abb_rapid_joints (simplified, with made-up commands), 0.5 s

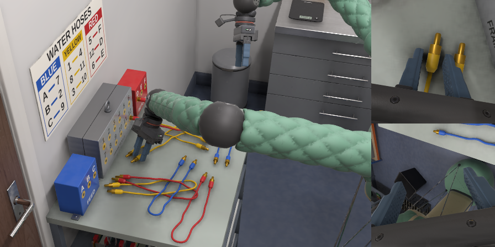R joints 109 63 -93 123 125 -69 39, 609 -181 304, -6 56 -83, 30 -78 -55, 81. L joints 105 12 -126 81 -94 74 -55, 919 37 17, 26 38 -89, 83 -56 0, 28. Torso joints 625. Base. Camera 501 1300 1238, 15 -76 -63, -98 -20 1
T_ROB_R: MoveAbsJ [108.9,63.0,-92.9,123.0,124.6,-69.1,39.5], v10, fine, tool0;
T_ROB_R: g_MoveTo 80.6;
T_ROB_L: MoveAbsJ [104.8,11.6,-126.2,80.7,-93.9,74.3,-55.3], v10, fine, tool0;
T_ROB_L: g_MoveTo 28.0;
Set_torso [624.6];
Set_base [0.0,0.0,0.0];

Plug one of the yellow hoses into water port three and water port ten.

T_ROB_R: MoveAbsJ [109.0,62.9,-93.0,123.0,124.6,-69.1,39.5], v10, fine, tool0;
T_ROB_L: g_MoveTo 0.0;
Set_base [0.0,-0.1,0.0];
